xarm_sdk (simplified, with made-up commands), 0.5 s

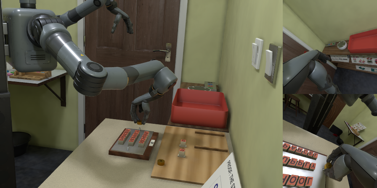R 410 -344 71, 0 -1 -100, -40 92 -1, 17, tips 17 30 123, 25 65 124, 6 64 124, -13 42 57. L 588 148 414, 0 0 -100, -100 0 0, 96, tips 17 13 122, 29 -106 123, 6 -107 125, -18 -107 121. Camera -250 -1318 506, 54 80 -26, 83 -55 5
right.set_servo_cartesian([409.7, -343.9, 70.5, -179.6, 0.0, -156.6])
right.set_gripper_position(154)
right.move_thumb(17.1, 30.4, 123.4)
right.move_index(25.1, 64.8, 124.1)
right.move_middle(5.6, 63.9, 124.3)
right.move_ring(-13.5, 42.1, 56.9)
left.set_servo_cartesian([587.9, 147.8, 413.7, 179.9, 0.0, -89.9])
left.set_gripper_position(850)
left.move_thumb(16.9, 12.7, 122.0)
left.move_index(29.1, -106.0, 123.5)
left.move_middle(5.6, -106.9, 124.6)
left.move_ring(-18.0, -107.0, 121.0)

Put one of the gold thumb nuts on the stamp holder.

right.set_servo_cartesian([409.9, -343.7, 65.4, -179.7, 0.1, -156.7])
right.set_gripper_position(23)
right.move_thumb(18.1, 44.6, 119.3)
right.move_index(24.7, 58.6, 122.4)
right.move_middle(5.6, 56.6, 121.5)
right.move_ring(-13.3, 41.4, 57.0)
left.set_servo_cartesian([588.0, 147.7, 413.6, 179.9, 0.0, -90.0])
